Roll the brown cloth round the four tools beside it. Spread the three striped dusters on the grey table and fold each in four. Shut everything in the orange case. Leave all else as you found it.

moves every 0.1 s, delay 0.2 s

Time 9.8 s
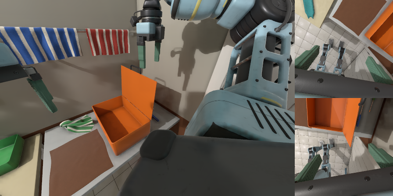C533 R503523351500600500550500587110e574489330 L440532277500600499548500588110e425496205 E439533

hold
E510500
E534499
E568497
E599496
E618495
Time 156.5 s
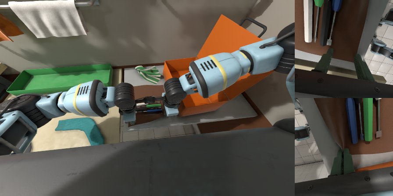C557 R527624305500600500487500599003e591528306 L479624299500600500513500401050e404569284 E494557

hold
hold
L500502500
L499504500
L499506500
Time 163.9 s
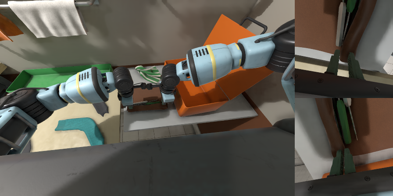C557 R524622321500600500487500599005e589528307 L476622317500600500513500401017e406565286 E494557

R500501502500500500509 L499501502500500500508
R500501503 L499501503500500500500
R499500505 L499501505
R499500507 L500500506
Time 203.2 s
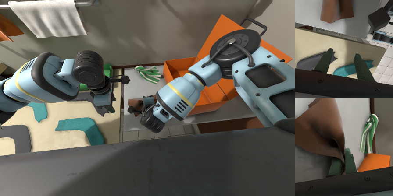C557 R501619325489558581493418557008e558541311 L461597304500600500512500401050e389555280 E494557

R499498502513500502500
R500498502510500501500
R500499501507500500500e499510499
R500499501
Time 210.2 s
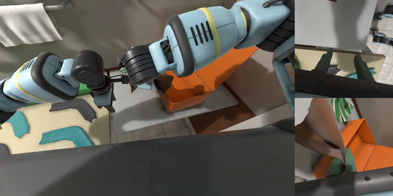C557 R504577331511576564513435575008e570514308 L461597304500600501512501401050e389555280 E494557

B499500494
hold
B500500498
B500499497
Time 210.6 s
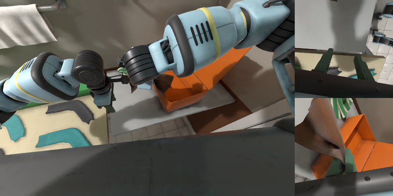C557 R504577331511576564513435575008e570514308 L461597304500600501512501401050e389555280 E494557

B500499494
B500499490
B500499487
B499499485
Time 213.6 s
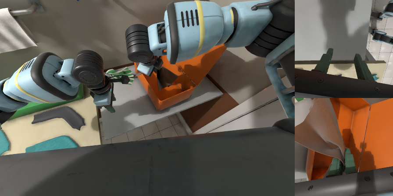C557 R513577346531580551551441562008e570518309 L461597304500600501512501401050e389555280 E494557

R508500514499513503500
R509500515500513503500
R509500514500513502500
R509500514499514502500
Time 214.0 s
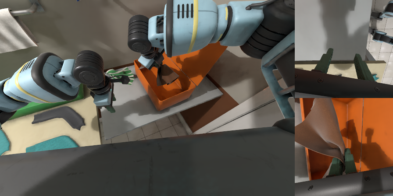C557 R517577353538582543565444551008e569520309 L461597304500600500512501401050e389555280 E494557

R508500514499514503500
R508503513499512502500
R508506512500510502500
R507512509500506501500
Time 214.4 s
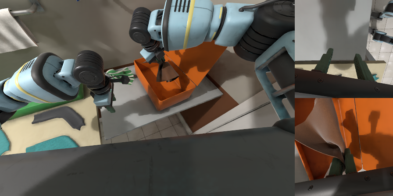C557 R520578359542584533576447537008e567522310 L461597304500600501512501401050e389555280 E494557

R506517507500503501500
R506520506e502508501
R506522505e502508501
R505522504
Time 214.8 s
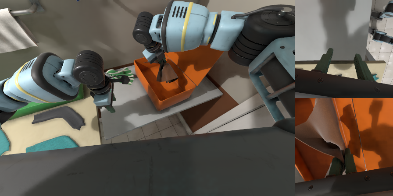C557 R523584362543585530579448532008e566526310 L461597304500600501512501401050e389555280 E494557

R505522503
R505521503
R504521503
R502520502
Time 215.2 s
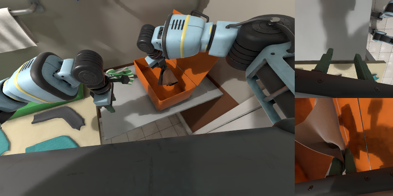C557 R526594364543585530579448533008e567531311 L461597304500600501512501401050e389555280 E494557

R502520501
R501519501
R501519501
R502518501
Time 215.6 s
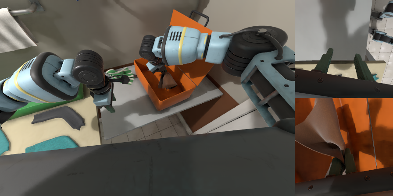C557 R527603364543585530579448533008e567536311 L461597304500600501512501401050e389555280 E494557

R502516501e497506500
R501512501
R500508500
R501505500
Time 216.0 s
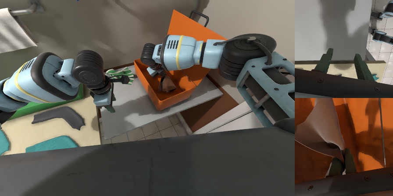C557 R527610365543585530579448533008e566540311 L461597304500600501512501401050e389555280 E494557

hold
hold
hold
hold
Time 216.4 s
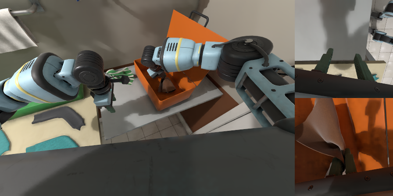C557 R527611365543585530579448533008e566540311 L461597304500600500512500401050e389555280 E494557

hold
hold
hold
hold
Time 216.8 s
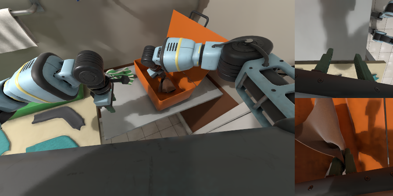C557 R527611365543585530579448533008e566540311 L461597304500600501512501401050e389555280 E494557

hold
hold
hold
hold
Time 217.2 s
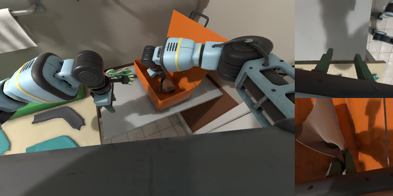C557 R527611365543585530579448533008e566540311 L461597304500600501512501401050e389555280 E494557

hold
hold
hold
hold
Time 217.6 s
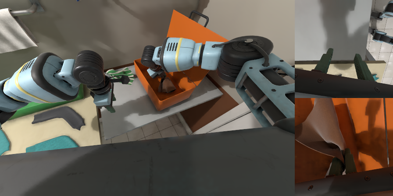C557 R527611365543585530579448533008e566540311 L461597304500600501512501401050e389555280 E494557

R500500500
R500501500
R500503500
R500505500
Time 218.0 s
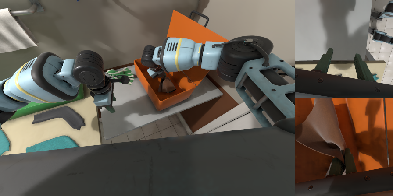C557 R527611365543585530579448533008e566540311 L461597304500600501512501401050e389555280 E494557

R500506500500501499500
R501506500
R501505500
R501505500
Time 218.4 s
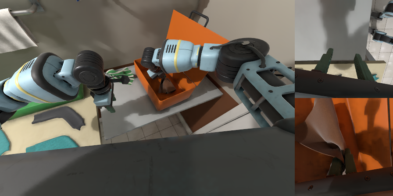C557 R528614365544585530579448532008e565542311 L461597304500600500512501401050e389555280 E494557

R500505500
R500505501
R501505501
R502505501
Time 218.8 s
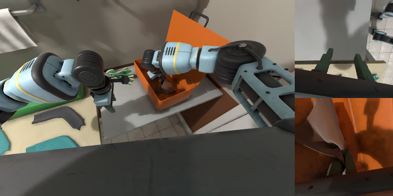C557 R528616366544585530579448532008e565543311 L461597304500600501512501401050e389555280 E494557

R503503501501500500500
R504502502
R505501502
R505501502
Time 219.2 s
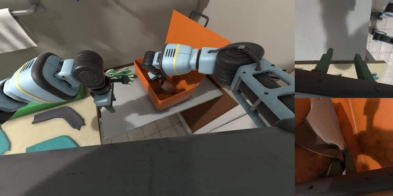C557 R529618366544585530579448532008e565544311 L461597304500600501512501401050e389555280 E494557

R505501503
R505502503
R505502503
R505501502
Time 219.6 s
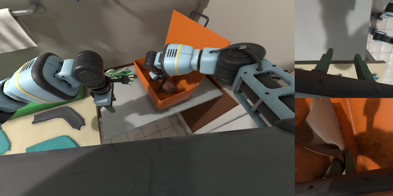C557 R531618367544584530579447532008e567545311 L461597304500600501512501401050e389555280 E494557

R505501502
R505502503
R505502503
R505501502
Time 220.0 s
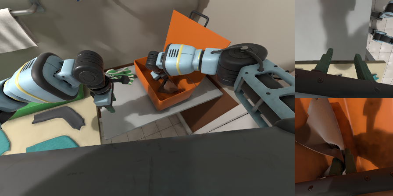C557 R533619368544584530579447532008e568545311 L461597304500600501512501401050e389555280 E494557

R506501502
R506501503
R506501503
R505501503
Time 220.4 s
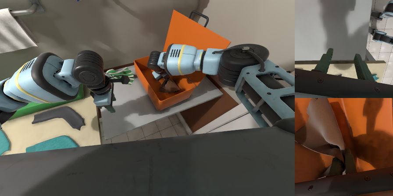C557 R536619369544584530579447532008e569545311 L461597304500600501512501401050e389555280 E494557

R505501503
R505501503
R505501503
R505501503
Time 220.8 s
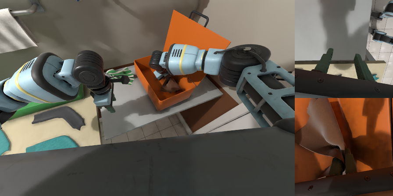C557 R538619370544584530579447532008e570545310 L461597304500600501512501401050e389555280 E494557

R506501502e502497501
R506501502
R505501502
R503501502
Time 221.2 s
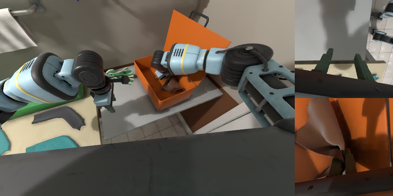C557 R540619371544584531579447532008e571544310 L461597304500600500512500401050e389555280 E494557

R502501502
hold
hold
hold
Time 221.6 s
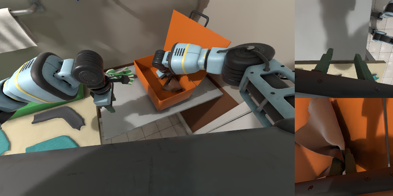C557 R541620372544585530579448531008e572545310 L461597304500600501512501401050e389555280 E494557

R500500500500500500504
hold
R500501500500499500510
R499501499500499500503
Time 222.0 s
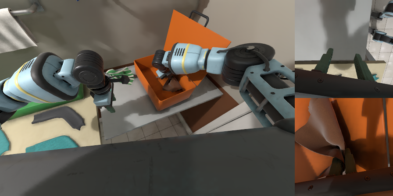C557 R541619372544585530579448531008e572545310 L461597304500600501512501401050e389555280 E494557

R498501499500500500506
R497500499
R497499499500500500510
R496498498
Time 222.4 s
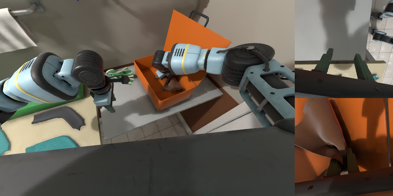C557 R540620372544585531579448532019e571545310 L461597304500600501512501401050e389555280 E494557

R495495497
R493492496
R491489495500500500503
R490488494
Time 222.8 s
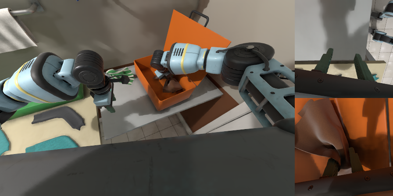C557 R538618370544585531579448532025e571544310 L461597304500600501512501401050e389555280 E494557

R490486493
R489484492499500502500
R486481490498500504505
R485477488498499506500
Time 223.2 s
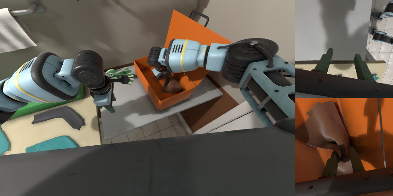C557 R533612367543585530579449532028e571541311 L461597304500600501512501401050e389555280 E494557

R483475487498499508503e509483499
R482473486498499509500
R482472486498499508503
R483473486497499508500
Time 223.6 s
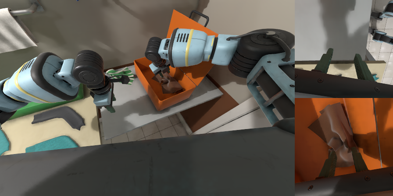C557 R526601362533590529584459535036e574534311 L461597304500600500512501401050e389555280 E494557

R483475487497499508500
R487481490498499506500
R492488493499499504500
R497495497
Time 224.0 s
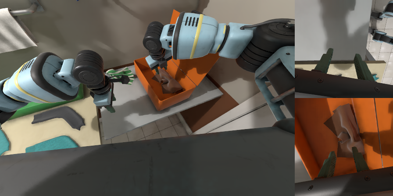C557 R519590356522594526587469537039e576530310 L461597304500600501512501401050e389555280 E494557

R499498499
hold
hold
R503503502499500499500
R507506505499500498491
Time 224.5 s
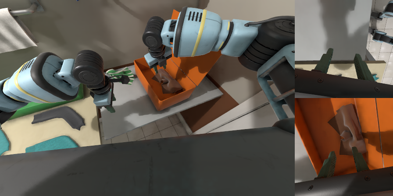C557 R518589355521594526588470538039e576529310 L461597304500600501512501401050e389555280 E494557

R512511508498500496500
R517514511498501494482e496503501
R520517513497501492500e494505501
R521516514497500492491e494506501
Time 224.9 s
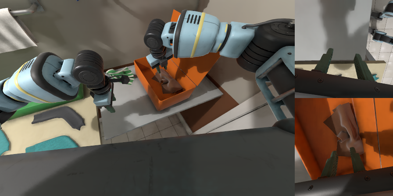C557 R523593358526594523586466538020e576531310 L461597304500600501512501401050e389555280 E494557

R521518513497500492500
R520517513498500492496
R520518513498500493500
R519517512498500494495
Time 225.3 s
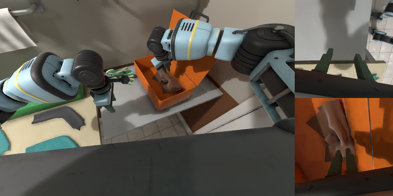C557 R532601364538591519582458539003e573535311 L461597304500600501512501401050e389555280 E494557

R515517509498500495500
R511517507499500496500
R508516505
R505516503
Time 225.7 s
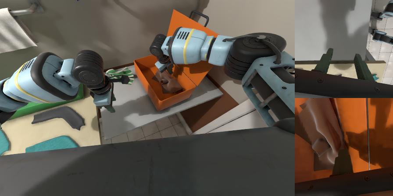C557 R539608369545588517578453541000e570539311 L461597304500600501512501401050e389555280 E494557

R505516503
R505516503
R505516502
R504514502
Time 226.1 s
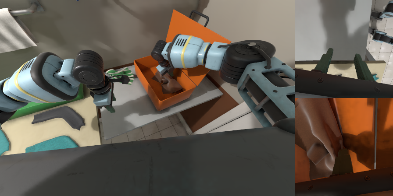C557 R542615370545588517578452541000e570544311 L461597304500600501512501401050e389555280 E494557

R503511502
R502507501
Re498498501
hold
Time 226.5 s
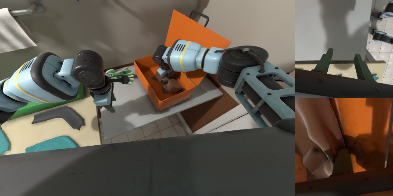C557 R543620371545588517578452541000e569547310 L461597304500600501512501401050e389555280 E494557

hold
R500500500
hold
R500501500
R501503500
R501505501
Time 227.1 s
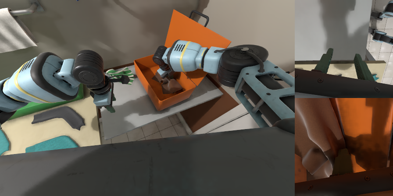C557 R543620371545588517578452541000e569546310 L461597304500600501512501401050e389555280 E494557

R501505501
R500505500
R500505500
R500500500
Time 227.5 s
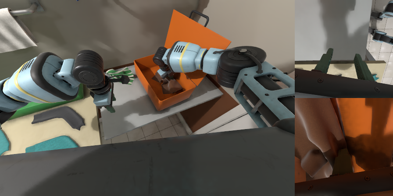C557 R543622371545588517578452540000e568547310 L461597304500600501512501401050e389555280 E494557

hold
R501500500
hold
hold
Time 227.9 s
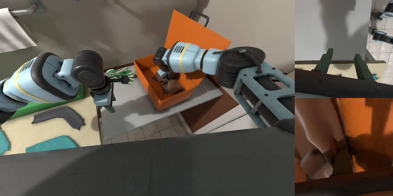C557 R543622371545588517578452541000e568547310 L461597304500600500512500401050e389555279 E494557

hold
hold
hold
R500501500500501500500
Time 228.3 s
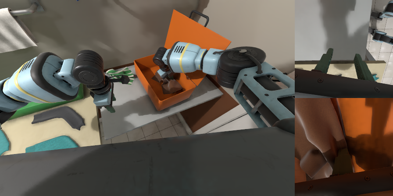C557 R543622371545588517578452541000e569547310 L461597304500600501512501401050e389555280 E494557

R500502500
R500503499
R500504499
R499505499
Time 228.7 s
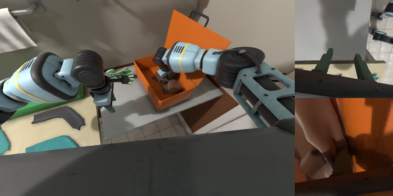C557 R543622371545588517578452540000e568547310 L461597304500600501512501401050e389555280 E494557

R497504499
R496502498
R496502498
R495501498
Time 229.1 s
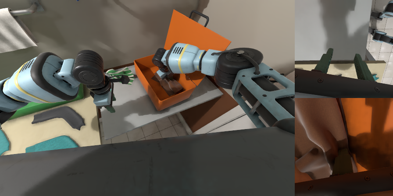C557 R542623371545588517578452540000e568548310 L461597304500600501512501401050e389555280 E494557

R494501498
R494500498
R495500498
R495500498
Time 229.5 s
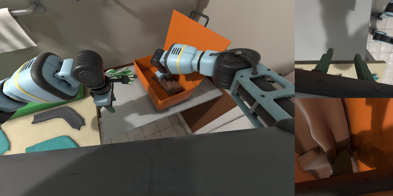C557 R540624370545588516578452540000e566548310 L461597304500600500512501401050e389555280 E494557

R495500497
R494500497
R494500498
R495500498
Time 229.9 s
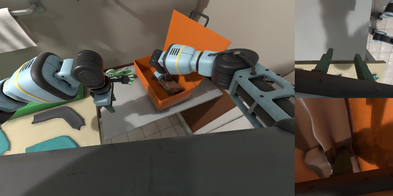C557 R538623368545588516578452540000e565548310 L461597304500600501512501401050e389555280 E494557

R495500498
R494500497
R494500497
R495500498
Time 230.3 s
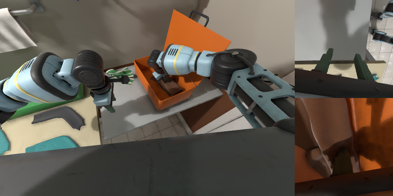C557 R535623367545588517578452540000e564549310 L461597304500600501512501401050e389555280 E494557

R495500498
R495500498
R495501497
R495501497
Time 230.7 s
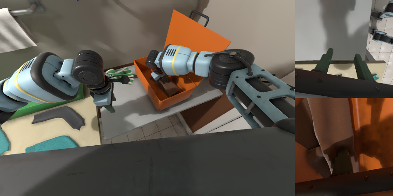C557 R533623367545588516578452540000e562549310 L461597304500600501512501401050e389555280 E494557

R495500498
R495500498
R495500498
R495500498
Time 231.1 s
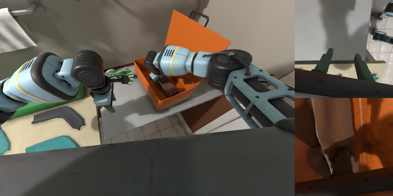C557 R531623366545588516578452540000e561549310 L461597304500600501512501401050e389555280 E494557

hold
hold
hold
R499498499
